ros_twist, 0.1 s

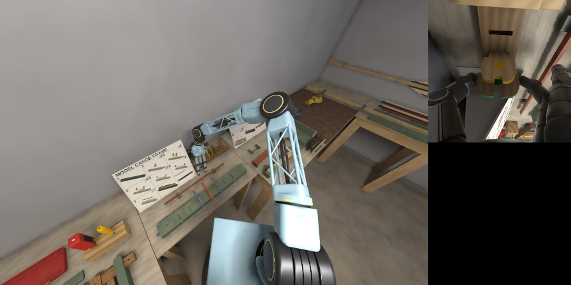R 590 439 74, -22 22 -95, -70 -72 -1, 80, tips 0 -56 176, 30 106 171, 0 47 178, -30 106 171. Base. Camera 18 214 951, 66 9 -74, 13 -99 0

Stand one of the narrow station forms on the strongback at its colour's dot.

twist: {linear: {x: 0.000, y: 0.001, z: 0.106}, angular: {x: 0.00, y: 0.00, z: 0.00}}
gripper: {position: 0.066}
thumb: {thumb_x: 0.000, thumb_y: 0.000, thumb_z: 0.000}
index: {index_x: 0.000, index_y: 0.000, index_z: 0.000}
middle: {middle_x: 0.000, middle_y: 0.000, middle_z: 0.000}
ring: {ring_x: 0.000, ring_y: 0.000, ring_z: 0.000}
cmd_vel: {linear: {x: 0.000, y: 0.000}, angular: {z: 0.00}}
